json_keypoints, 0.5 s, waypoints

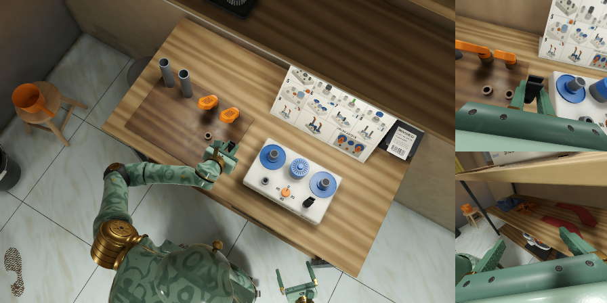R 287 -258 702, 68 63 -38, 70 -71 5, 110. L 530 159 944, 81 -2 -59, -3 -100 0, 21. Base. Camera 144 -47 2266, 26 15 -95, 51 -86 0
{"right": {"points": [205.7, -334.1, 746.8, 241.5, -211.5, 698.5, 332.2, -304.4, 705.0]}, "left": {"points": [433.1, 162.3, 1014.8, 529.4, 138.7, 944.1, 530.7, 180.1, 944.3]}, "base": [0.0, 0.0, 0.000]}

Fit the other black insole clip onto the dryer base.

{"right": {"points": [205.7, -334.2, 746.7, 241.5, -211.6, 698.5, 332.2, -304.5, 705.0]}, "left": {"points": [411.3, 42.0, 1032.0, 508.3, 30.8, 961.5, 508.5, 50.8, 961.4]}, "base": [0.0, -0.1, 0.000]}
